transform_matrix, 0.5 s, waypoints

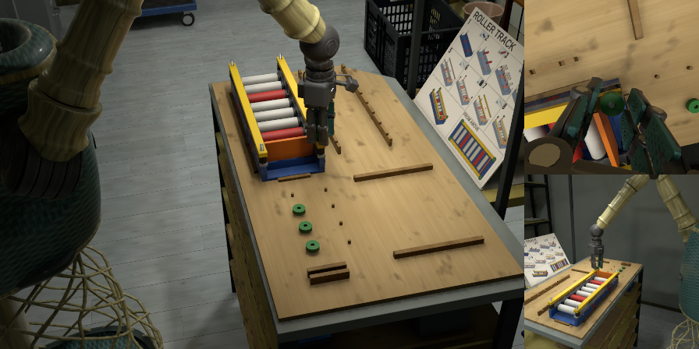R 692 -193 119, 1 -2 -100, -74 -67 1, 35. Base. Camera 11 -1339 989, 33 73 -60, 89 -45 -5
matrix: 0.669 -0.743 0.005 0.692 -0.743 -0.669 -0.017 -0.193 0.016 0.007 -1.000 0.119; gripper: 0.035
base: 0.000 0.000 0.000

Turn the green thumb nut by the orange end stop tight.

matrix: 0.976 0.217 0.004 0.691 0.217 -0.976 -0.012 -0.192 0.002 0.012 -1.000 0.118
base: 0.000 0.000 -0.001
